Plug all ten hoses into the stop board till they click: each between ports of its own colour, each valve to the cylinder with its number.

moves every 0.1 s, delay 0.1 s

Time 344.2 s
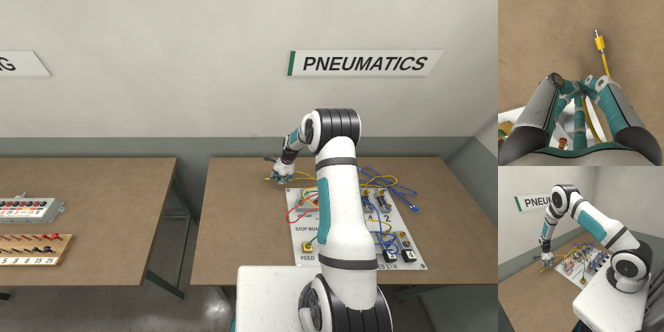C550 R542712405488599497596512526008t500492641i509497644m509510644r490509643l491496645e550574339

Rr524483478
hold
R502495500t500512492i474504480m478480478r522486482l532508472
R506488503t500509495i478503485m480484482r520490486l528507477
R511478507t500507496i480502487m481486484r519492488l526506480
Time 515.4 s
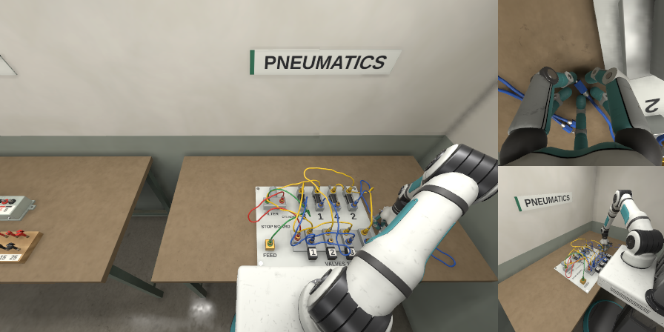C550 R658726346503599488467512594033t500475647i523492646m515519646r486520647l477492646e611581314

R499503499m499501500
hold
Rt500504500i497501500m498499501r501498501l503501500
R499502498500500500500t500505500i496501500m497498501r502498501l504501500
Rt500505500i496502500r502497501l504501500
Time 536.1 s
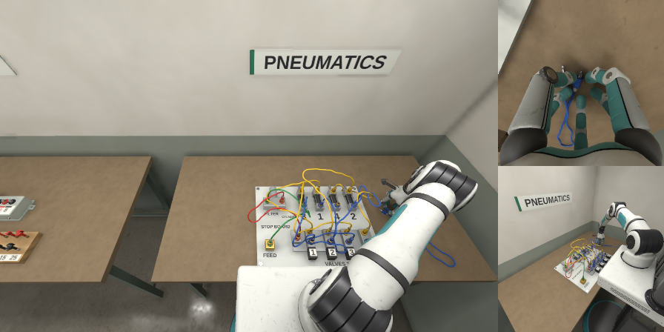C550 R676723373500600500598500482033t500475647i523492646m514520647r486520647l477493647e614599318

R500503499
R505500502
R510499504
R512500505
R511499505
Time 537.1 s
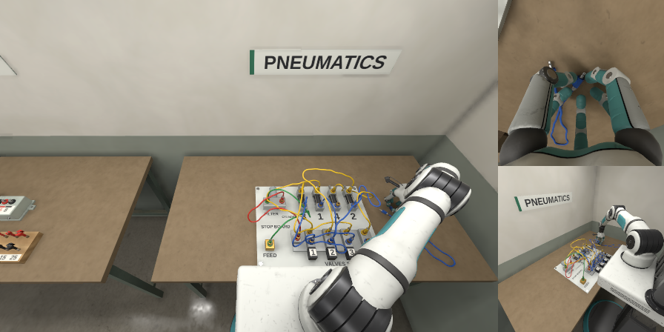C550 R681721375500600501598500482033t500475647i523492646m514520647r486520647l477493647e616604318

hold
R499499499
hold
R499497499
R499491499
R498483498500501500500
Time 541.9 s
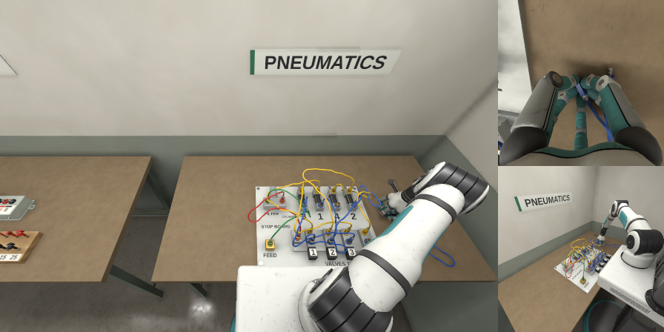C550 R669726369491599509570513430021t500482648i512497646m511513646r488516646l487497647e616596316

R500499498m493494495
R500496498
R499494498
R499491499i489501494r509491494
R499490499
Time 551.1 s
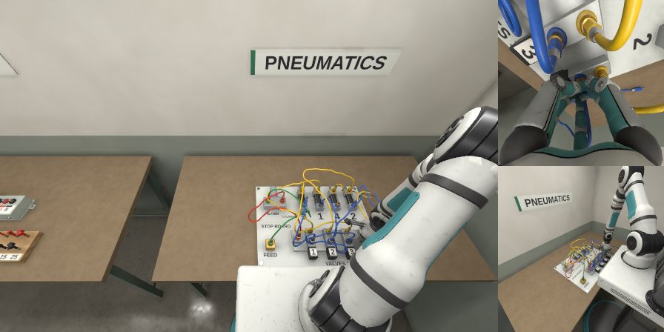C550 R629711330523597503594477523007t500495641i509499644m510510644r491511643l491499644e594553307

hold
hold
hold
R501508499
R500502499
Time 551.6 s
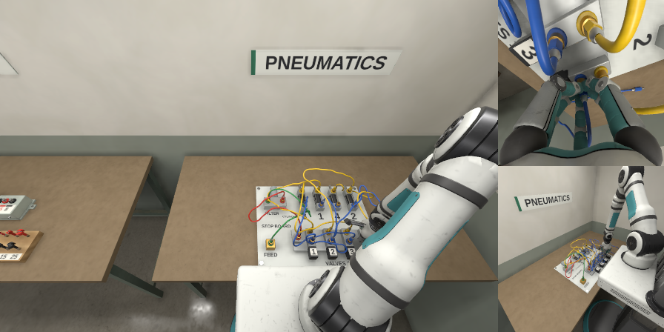C550 R629710330523597504594476523007t500495641i509499644m510510644r490511644l491499644e594553307

R500499499
R500498499
R500498499
hold
hold
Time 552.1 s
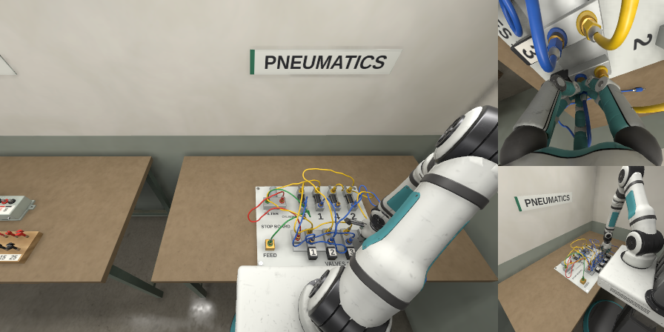C550 R628710329522597503595478523007t500495641i509499644m510510644r490511644l491499644e593552305

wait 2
Ri458512451l543511451
R500499499t500521482i463510462m475470465r524470466l538510462
Rt500504496i484504487m487486488r512486488l517504487
Rt500486504i508496501m501505501r499504501l492496500
Rt500483505i514494502m504510502r496509503l486494502
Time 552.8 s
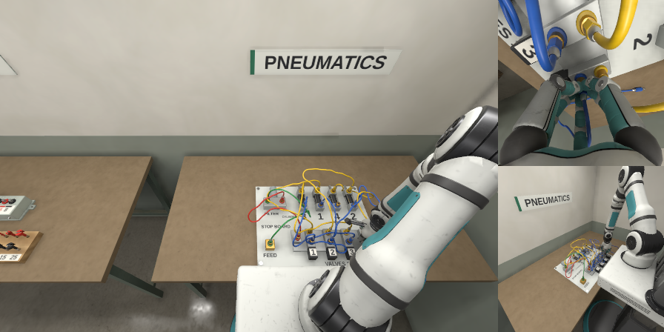C550 R628710329522597503595478523009t500492642i510498644m510510644r490511644l490498645e593552305

Ri515494503m504511503r496510503l485494503
R499500499i509497503m504510503r496509503l490497503
R499499499t500497501m502503501r498503501l496499501
R497492499t500495500i503499500m502503500r497503500l497499500
R495484498t500492501i506498500m503504500r496505500l494498500
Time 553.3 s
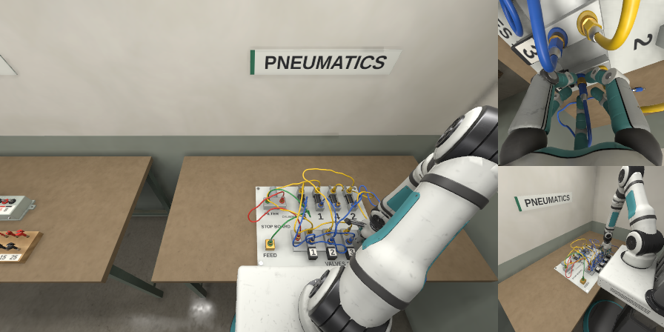C550 R628710329522597502595478523034t500476646i523492647m515521647r485520647l477493647e593552305

R492473497t500492500i508498500m504505500r496506500l493497500
R488466497i506498500l494498500
R485465497500502501500
R486466497500505502500
R492468498501509504500
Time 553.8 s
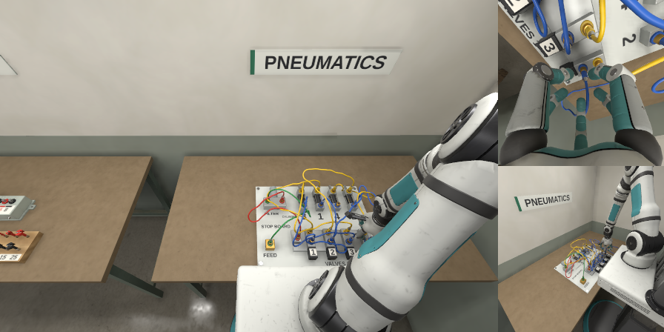C550 R622693328522598502595478521048t500468646i530490647m519526647r481526647l469490647e582541297

R498469500502512506500
R506468504501514507500
R514468508501515507500
R515474509501512506500
R513483507500508504500
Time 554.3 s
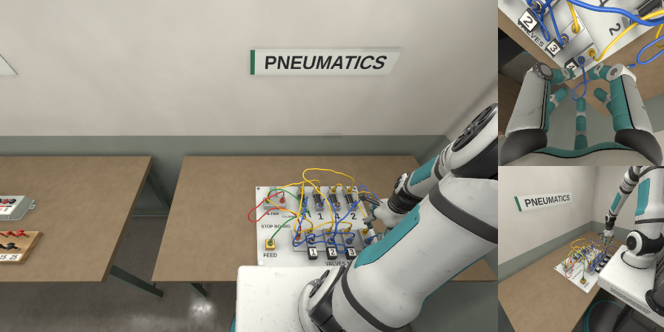C550 R624676331511599501599489497049t500468646i531490647m519526647r481526647l469490647e574534286

R508492504
hold
R500499500
hold
Ri499500500m499499500r501498500l501500500
R506500501501503500500t500504500i496502500m497496500r503496500l504501500
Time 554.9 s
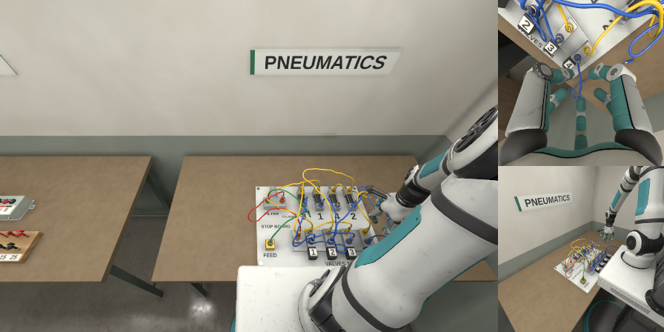C550 R627673332509600500599491492049t500468646i531490647m519526647r481526647l469490647e574534285

R515501505501507500500t500507500i492503500m495493500r505493500l507503500
R529502511502516501500t500510500i490503500m494491500r506491500l510503500
R542502517504525501500t500511500i490503500m496495500r504495500l511504500
R548503519505532501500t500505500i494502499m496495499r504495499l506502499
R548503519505537502500t500504500i496502499m497496499r503496499l505502499
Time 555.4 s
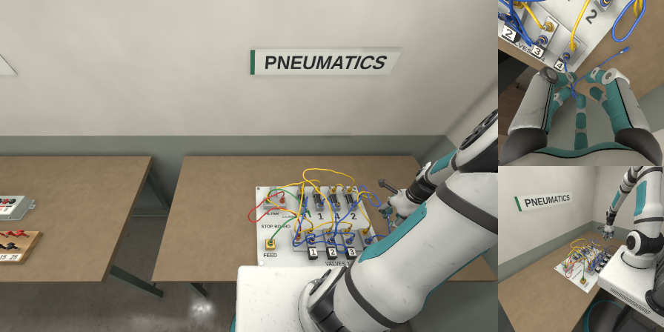C550 R639674337508600501595493468029t500477647i522493647m513518647r487518647l478493647e582538290

R546502518506539502500t500504498i492503496m494492496r506492496l507502496
R544502517506540502500t500510495i485505492m491487492r509487492l514504492
R537510518505540502500t500507496i489503494m494491494r506491494l510503494
R529521521505539503500t500498500i501499500m501501500r499501500l499500500
R516533521505539503500t500490503i512497504m507510504r493510504l489497505
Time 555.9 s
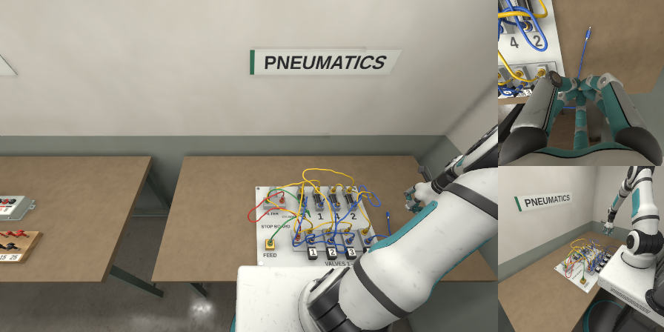C550 R664677348506600506548502412007t500487643i510496642m506508642r494508642l490496642e597550297

R502543519505539503500t500490503i513496504m508511504r492511504l487497505
R494546518505536503500t500493502i510497503
R491545518504531503500
R493535514503522502500
R495524509502513501500
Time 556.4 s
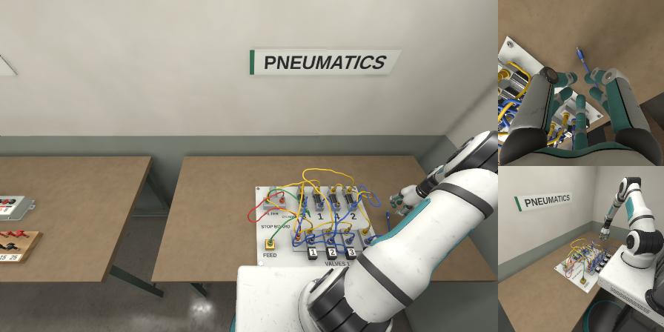C550 R666700360504599510480511403032t500476646i522493646m514519646r486519646l477493647e607566307

R496511504501506500500
R498503500
hold
hold
hold
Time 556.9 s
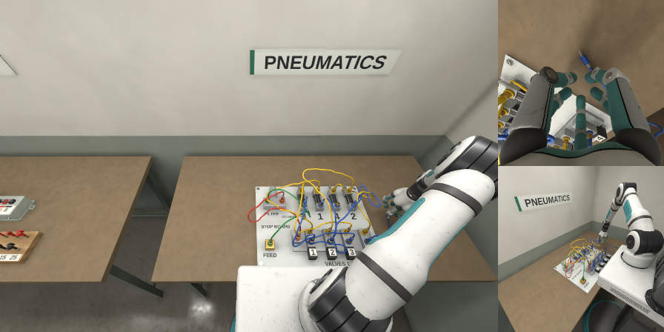C550 R665707362504599511468512406033t500476646i523492646m514520646r485520646l477493647e608571310

hold
hold
R498498499
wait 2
R502506501
R506514503
R510520504500501500500
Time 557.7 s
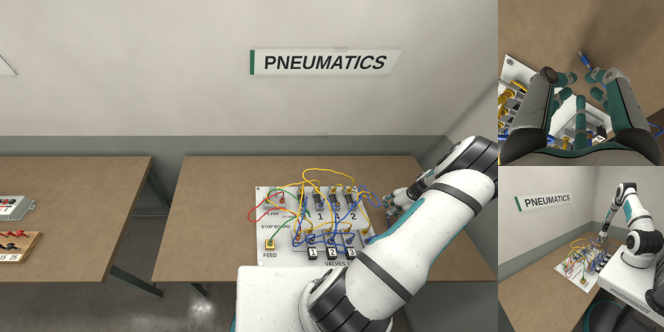C550 R666708363504599511468512406033t500476646i523492646m514520646r485520646l477493647e609572310

R511524504
R509526504501501500500
R507525503
R503519501
R500513500
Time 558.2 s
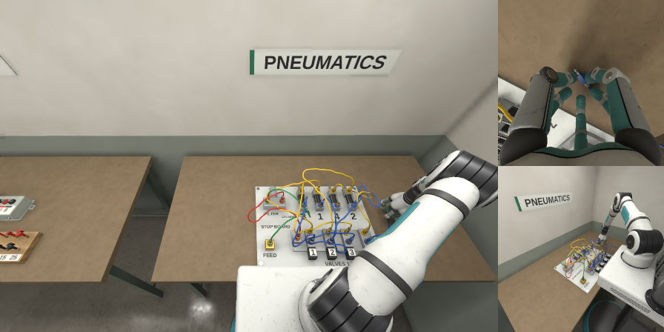C550 R671721365504599511466512407033t500476646i523492646m514520646r485520646l477493647e614585313

R499508499
R499505499
R499503499
R499502499
hold
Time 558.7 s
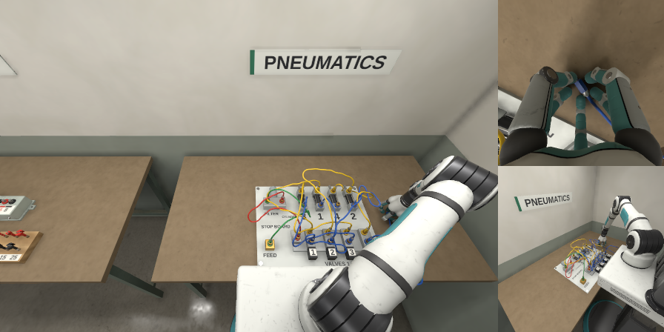C550 R671726365504599512466512407033t500475647i523492646m514520646r485519646l477493647e615589314

hold
Rt500502500i499500500m500500501r501500501l502500500
R499502499t500505500i496501500m498497501r503497501l505501500
hold
Rt500505500i496502500m497496500r503497500l505502500
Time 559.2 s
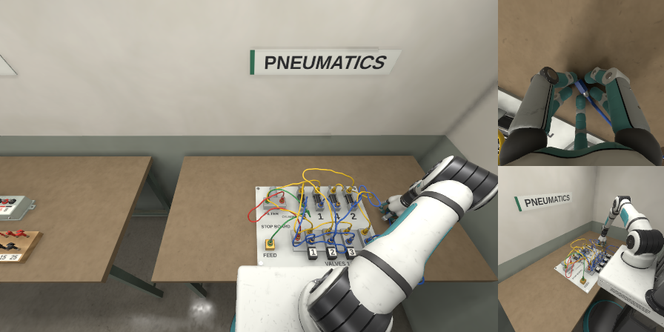C550 R671726366504599512466512407031t500477647i522492646m514519646r486519646l478493647e615589315

Rt500505500i496502500m497496500r503496500l505502500
Rt500506500i496502500m500500501r503496500l505502500
Rt500507499i495501500m501501500r500501500l506502499
Rt500502499i495501500r500501500l506502500
Rt500501498i495501500l506502500
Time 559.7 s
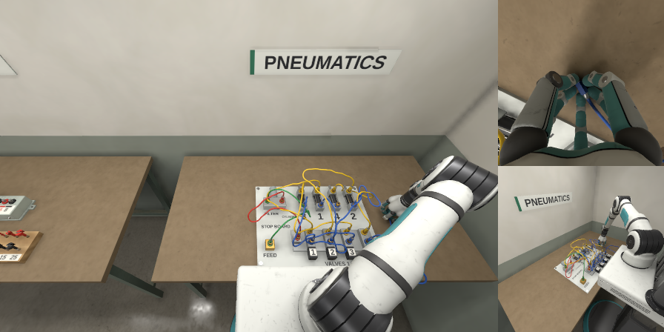C550 R672726366504599512466513407023t500481648i516495647m512516647r489515647l485495647e615589314

Ri495502500l505501500
Rt500506497i496501497m498497498r502497498l504501497
Rt500510496i492503494m495493496r505493496l508502494
Rt500513495i488504492m492489494r507489493l512504491
Rt500512495
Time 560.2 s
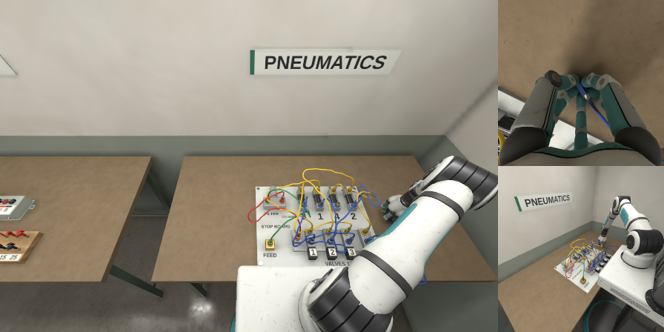C550 R672726366504599512466513407023t500482647i514496647m512517646r489516646l488497647e615589314

Rr507492495l511502494
R497500497i489501494m492493495l511501494
R497497497
R498494498
R499491499i488501494r508494495l512500494
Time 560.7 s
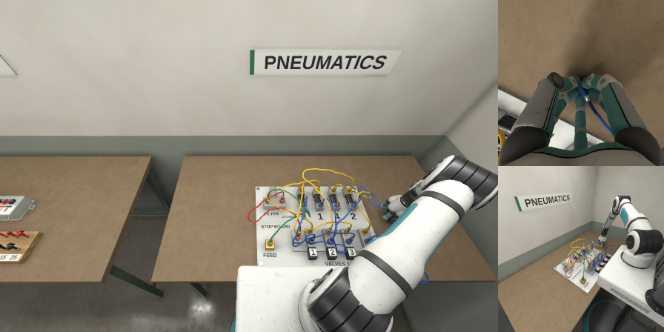C550 R671726365504599512466513407017t500485646i513497646m512514646r489513645l489498646e615588314

R499490499
R499491499
Ri488500494m491493494r509494495
hold
hold
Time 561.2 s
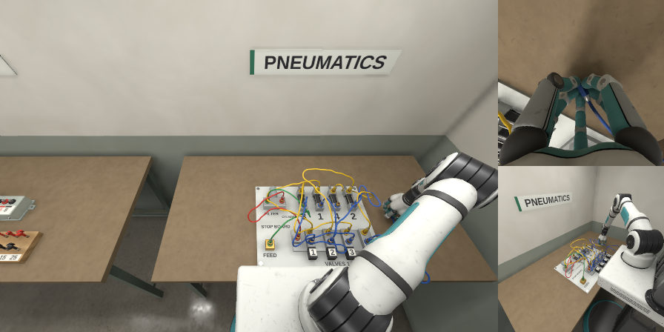C550 R671722365504599512466513407017t500485646i513497646m512514646r490513645l489498646e614586314

R499497499i488499494m490494494r509495495l511499494
R499495499t500516490i480502487m485486488r515487488l520502487
R499495499t500524483i469506476m479477477r521478478l531505476
R499494499i470506477m479478478r521479479l530505477
R499491499t500523484
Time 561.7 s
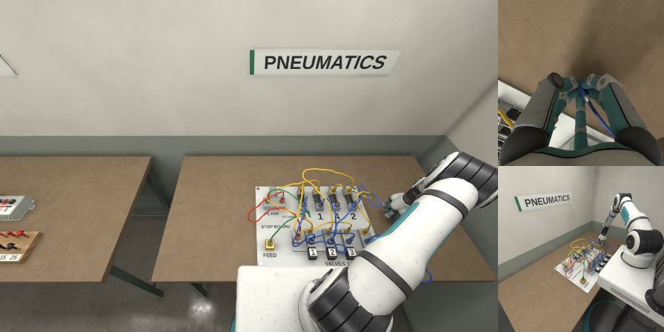C550 R671721365504599512466512407015t500486646i512497645m511513645r490512645l490498645e614585313

R499488499l529504478
R500485499
R499484499i471505479
R499485499
R499488500i471504478m478480479l529503478
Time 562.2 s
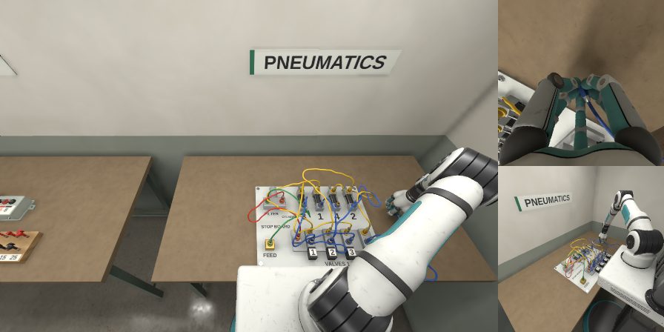C550 R671715365504599512466513407014t500486646i512497645m511513644r491512644l490498645e612580312

R499493500
Rr521481479
hold
hold
hold
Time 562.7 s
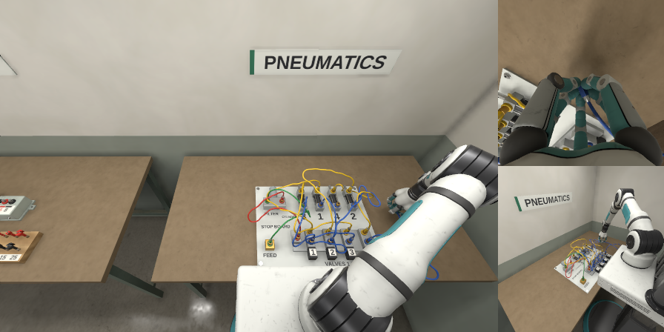C550 R671712365504599512466512407014t500486646i512497645m511513644r491511644l490498645e612578312

Rt500518488i478501486m481486485r518487486l522500486
Rt500514492i484498492m484492491r515493492l515497492
Rt500511494i488496495m486495493r513497494l511496495
Rt500509495i491497496m489497495r510498496l508496496
Rt500507496i493498497m491498497r508499497l506498498
Rt500505498i496500499m493499498r506499498l504500499
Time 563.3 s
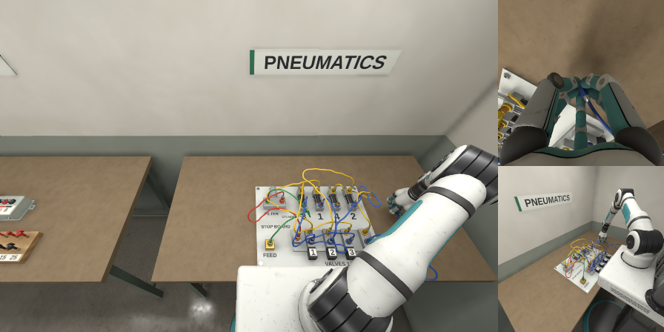C550 R671712365504599512466512407016t500487645i511494646m511514645r490513645l490496645e612579312

Rt500508496i490503494m489493494r510493494l510503494
Rt500515490i479507485m483483485r517484485l521506485
Rt500521485i472509477m478476477r521477477l529508476
Rr521477477
Rt500517488i474507480m479480479r520480480l527506479
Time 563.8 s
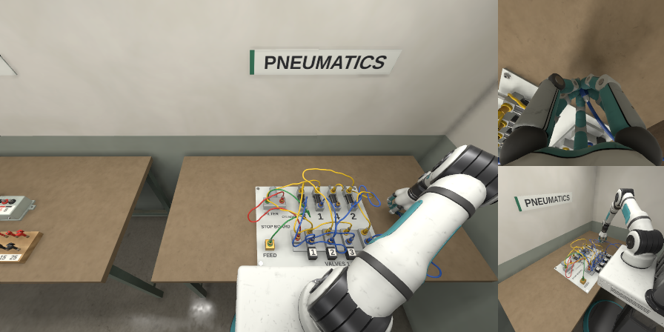C550 R671712365504599512466512407009t500492643i510497644m510512644r491511644l491498645e612579312

Rm479481480r520481480l526505480
Rl526504480
Ri475506481l527504480
Rr521481480
Rm478482480
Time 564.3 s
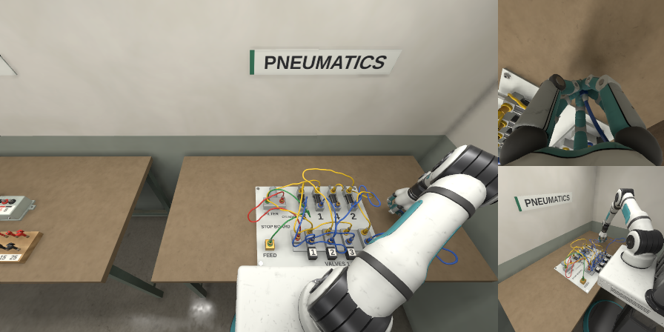C550 R671712365504599512466512407009t500492643i510497644m510512644r491511644l491498645e612579312

hold
Ri475505481m478482479
Rr521482480l527503480
hold
Rm477482479
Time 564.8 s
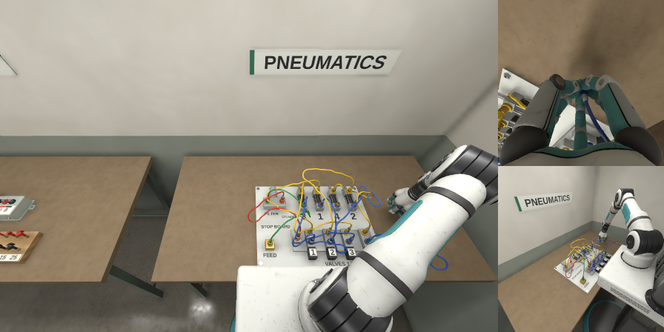C550 R671712365504599512466512407009t500492643i510497644m510512644r491511644l491498645e612579312

hold
Rl527502480
Rr522482480
R499497499t500519485i470506476m475479474r524478474l532504474
R500490498t500524480i465508467m472474465r527473465l537506465
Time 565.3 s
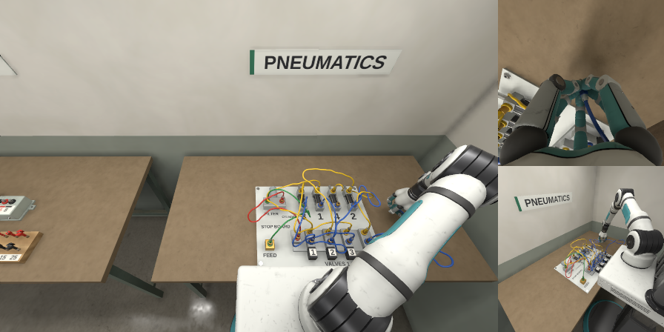C550 R671712365504599512466512407009t500492643i510497644m510512644r491511644l491498645e612579312

R501481498t500525479i464509466m471473463r528472464l538506463
R501469497
R502459497r528473464
R502453497
R501452497499498500500i464508466l538505463
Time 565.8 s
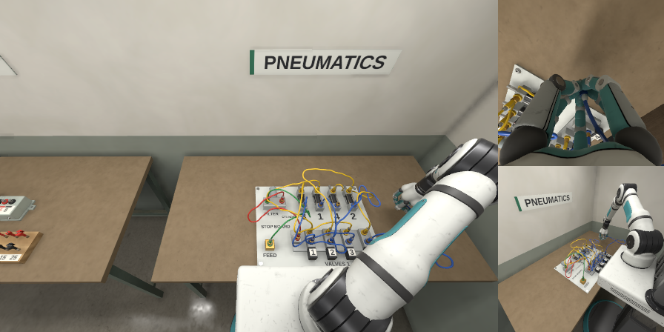C550 R672699365504599512466513407008t500492642i510497644m510511643r491510644l492497644e609571309

R496453497498491498500r528473463
R488455499496483495500t500526477i462509463m470472460r529472460l540506460
R477463501494477493500
R467473503493474493500l540505460
R463484504492472493500i462508463l540505461
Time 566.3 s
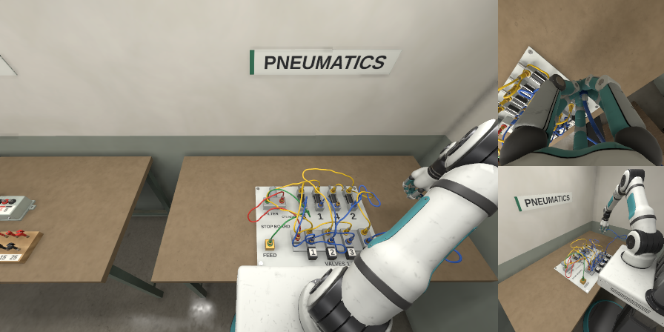C550 R667675365509599508490509401008t500492642i510497644m510511643r491510644l492497644e598555304

R462492505491472493500
R463496505491472493500
R464497504491472494500m469473460
R464497504490472495500r530472460l540504461
R464498504489473496500i462508464
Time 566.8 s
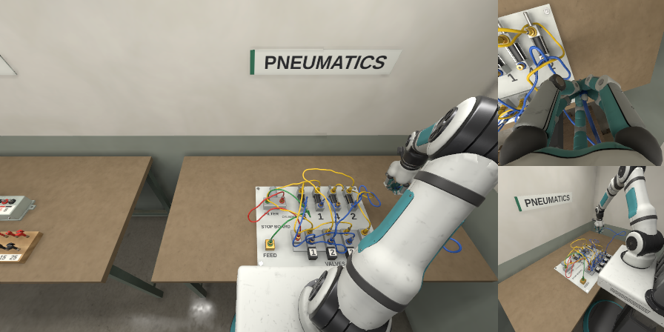C550 R648671367520598500543491410008t500492642i509496644m510511643r491510644l492497644e585547304

R463498505488473496500
R461498505487473496500
R458498505487474497500i462507464
R457501505488475497500
R457509505490479498500
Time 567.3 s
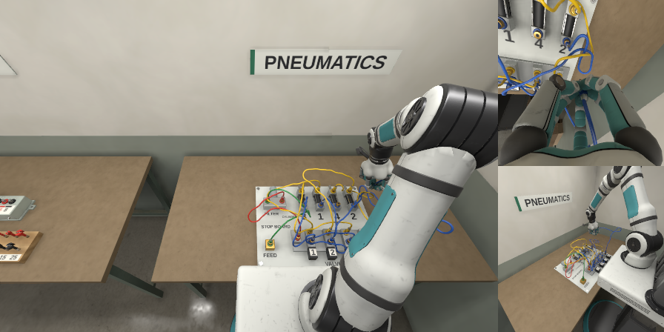C550 R627670370531595491580469448008t500492642i509496644m510511643r491510644l492497644e573543307

R460518505492485499500
R470530504495493500500l540503461
R481539502r530473459
R492542501m468474460
R498541500501500500500t500527475i461508461m468472457r531472456l541504458
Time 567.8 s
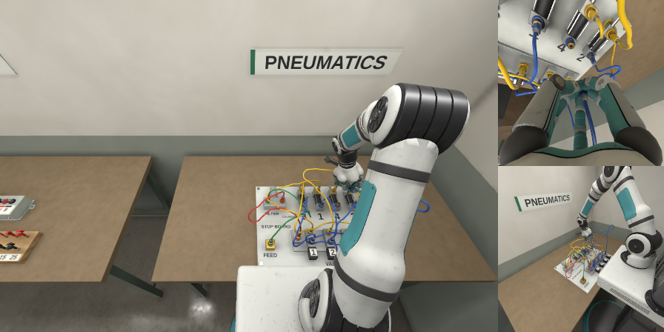C550 R609683373536592486588462473008t500492642i509496644m510511643r491510643l492497644e567548316

R500536500t500529474i459508458m468471454r531470454l543504455
R500528500
R500519499
R500511499m467471454r532471453
R500505499
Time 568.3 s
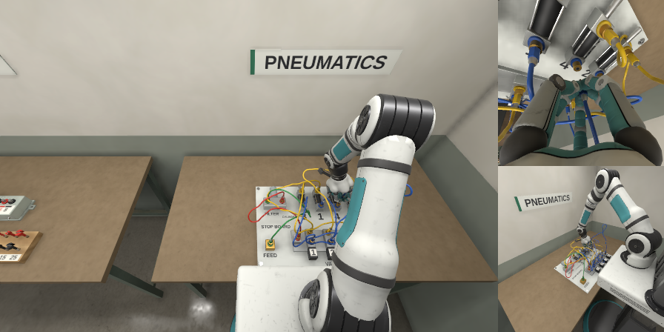C550 R608701373536592487588462472007t500492642i509496644m509511643r491509643l492497644e569559326

R500501499
hold
Ri459507459
hold
Rm467472454
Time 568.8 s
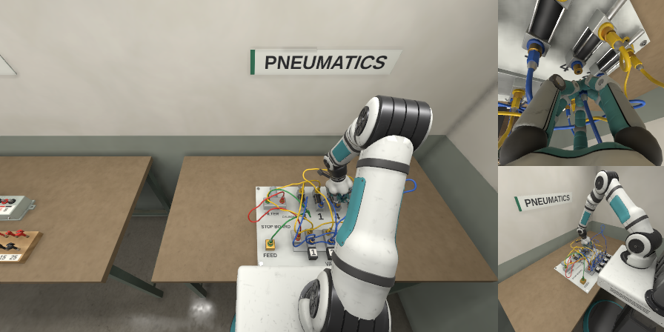C550 R608702373536592487588462472007t500492642i509496644m509511643r491509643l492497644e569560327

hold
Rl543503455
hold
hold
R501499499
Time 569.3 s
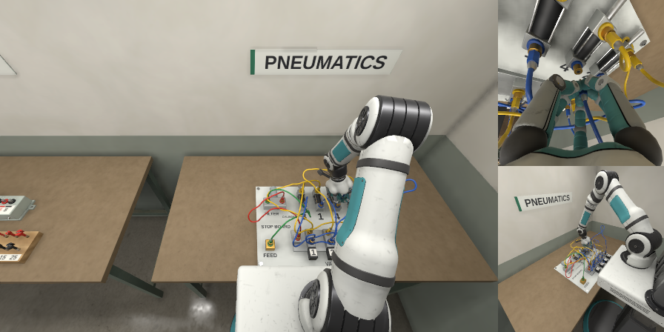C550 R608702373536592487588462472007t500492642i509496644m509511643r491509643l492497644e569560327

Rr533471453
hold
Ri459506459
hold
hold
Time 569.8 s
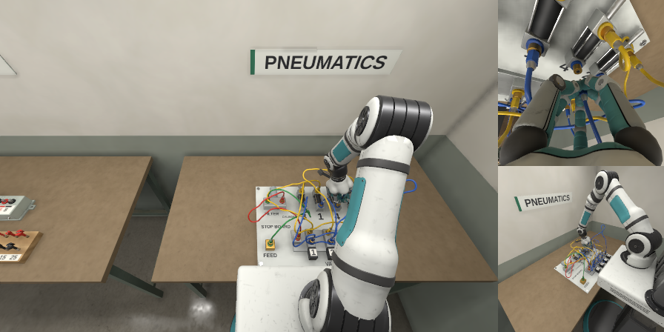C550 R608702373536592487588462472007t500492642i509496644m509511643r491509643l492497644e570560327

R501503500501500504500m466472453
R502507500502500507500
R502508499502500505500
R500508499l543502455
R499507499r533472452
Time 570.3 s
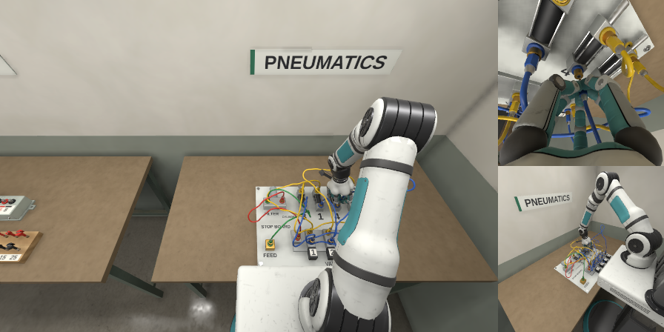C550 R608706373529595489591469472007t500492642i509496644m509511643r491509643l492497644e572561327

R500506499
R500505499
R500504499
R500504499i459505460l543502456
R501505499
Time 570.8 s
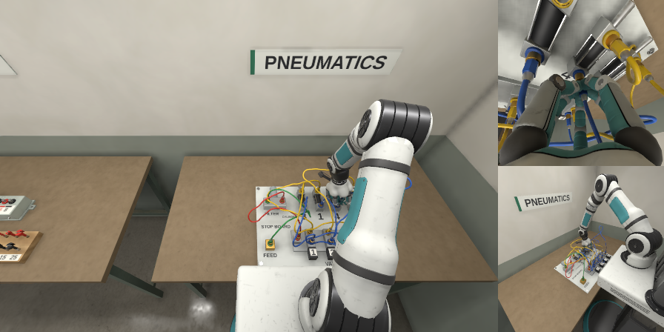C550 R608708374530595489591469472007t500492642i509496644m509511643r491509643l492497644e573563328

hold
hold
hold
R501505499
R501509499m466473453r534472453
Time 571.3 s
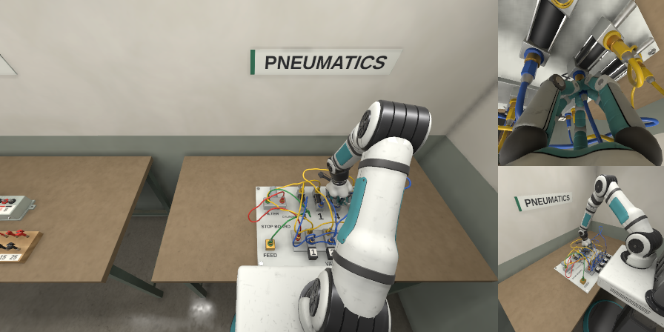C550 R609709374530595489591469472007t500492642i509496644m509511643r491509643l492496644e573563329

R501512499l543501456
R502514499i460514453m475467458r526467457l541515450
R503514499
R503515498t500528474l541514451
R504516498t500527475l541512452
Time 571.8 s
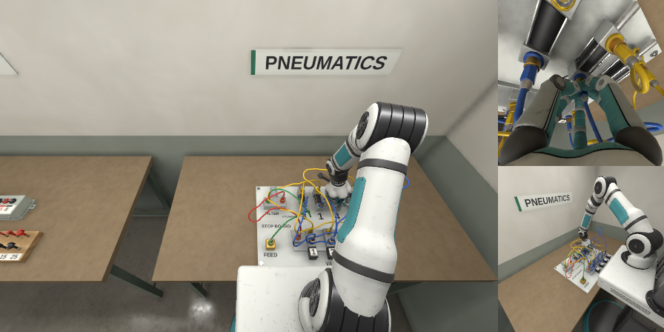C550 R609711374530595490591469471007t500494641i509498643m510511643r490509643l492498644e574565331

R504516498i460512454
R504517498
hold
hold
R503509499
R501502499
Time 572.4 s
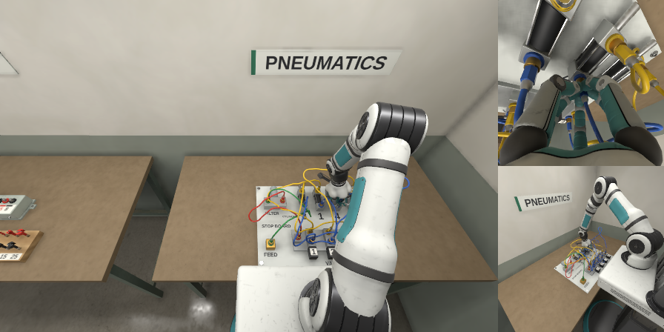C550 R609711375529595490591469471007t500494641i509498643m510510643r490509643l492498643e574565331

R501499499
R500497499
hold
hold
hold
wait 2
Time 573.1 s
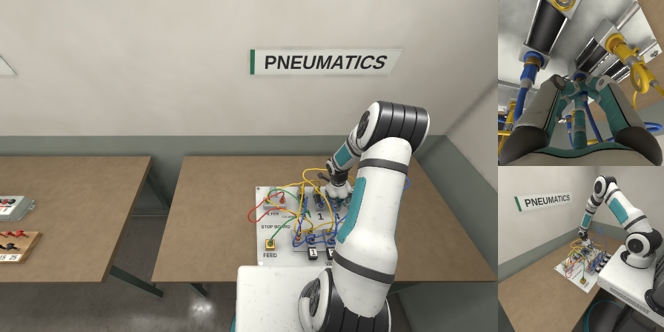C550 R608711373529595489591469472007t500494641i509497643m510510643r490509643l492498644e573564329

R500498499t500515489i475508480m484480482r516480481l526508479
R501499499t500501500i499500500m500499500r500499500l501500500
Rt500499500i501500500m500501500r500500501l499500500
Rr500500499
R500501499t500501499m500500499r501500499
Rt500500499i500500499r500500499l500500499
Rt500496499i504498499m502503499r498503499l497499499
